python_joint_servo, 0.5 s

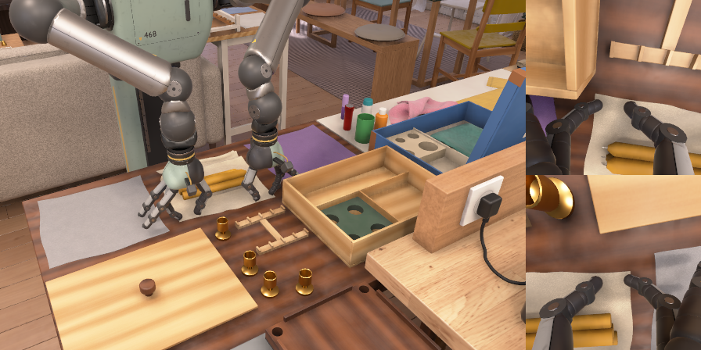R joints 106 26 -127 94 -59 12 -105, 559 -174 818, 1 0 -100, -15 -99 0, 28, tips 0 -24 145, 23 103 129, 0 22 147, -23 102 129. L joints 103 2 -127 74 -57 22 -105, 592 21 818, 0 0 -100, 0 -100 0, 27, tips 0 23 145, 23 -102 129, 0 -22 147, -23 -103 129. Torso joints 675. Base. Camera 1393 -515 1505, -70 46 -55, 55 83 0
right.servo_j([1.854, 0.452, -2.218, 1.641, -1.030, 0.210, -1.825])
right.gripper.move(0.028)
right.move_thumb(0.000, -0.024, 0.145)
right.move_index(0.023, 0.103, 0.129)
right.move_middle(0.000, 0.022, 0.147)
right.move_ring(-0.023, 0.102, 0.129)
left.servo_j([1.804, 0.031, -2.215, 1.298, -1.000, 0.383, -1.839])
left.gripper.move(0.027)
left.move_thumb(0.000, 0.023, 0.145)
left.move_index(0.023, -0.102, 0.129)
left.move_middle(0.000, -0.022, 0.147)
left.move_ring(-0.023, -0.103, 0.129)
torso.move(0.675)
base.move(0.000, 0.000, 0.000)

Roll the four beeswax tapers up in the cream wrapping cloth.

right.servo_j([1.849, 0.441, -2.214, 1.633, -1.031, 0.213, -1.820])
right.gripper.move(0.018)
right.move_thumb(0.000, -0.019, 0.145)
right.move_index(0.023, 0.102, 0.129)
right.move_middle(0.000, 0.017, 0.146)
left.servo_j([1.801, 0.019, -2.214, 1.287, -1.001, 0.388, -1.837])
left.gripper.move(0.017)
left.move_thumb(0.000, 0.018, 0.145)
left.move_middle(0.000, -0.017, 0.147)
